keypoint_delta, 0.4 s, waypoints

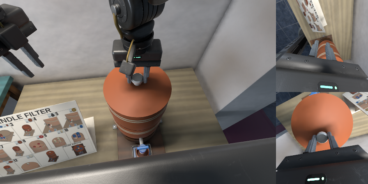R -2 315 251, 0 100 0, -100 0 -3, 37. L -262 245 230, 0 100 0, 37 0 93, 24. Base. Head -7 57. Camera 716, 0 84 54, 100 0 0

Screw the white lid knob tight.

R500500501491500477508500521 L500500500500500500500500500 B500500500
